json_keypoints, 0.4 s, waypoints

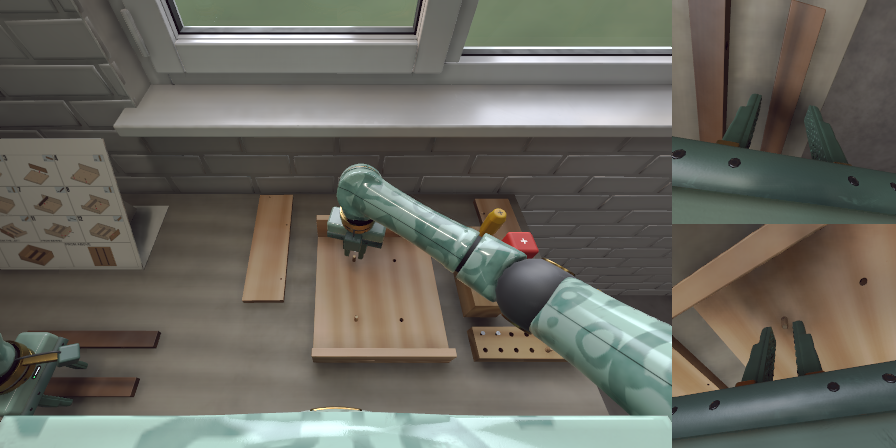R 465 -41 60, 0 0 -100, -25 -97 0, 20. L 202 472 51, 0 0 -100, -100 0 0, 48. Base. Head 0 55. Camera 118 0 664, 57 0 -82, 0 -100 0
{"right": {"points": [465.2, -41.5, 180.4, 470.6, -21.9, 60.5, 460.4, -60.8, 60.4]}, "left": {"points": [202.3, 471.6, 171.4, 168.6, 472.0, 51.3, 236.2, 472.0, 51.4]}, "base": [0.0, 0.0, 0.000], "head": [0.000, 0.960]}

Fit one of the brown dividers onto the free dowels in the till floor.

{"right": {"points": [465.3, -41.6, 180.3, 470.6, -22.0, 60.3, 460.4, -60.9, 60.2]}, "left": {"points": [202.9, 473.8, 132.2, 168.3, 473.3, 12.4, 236.0, 473.2, 12.0]}, "base": [0.1, 0.0, 0.000], "head": [-0.002, 0.960]}
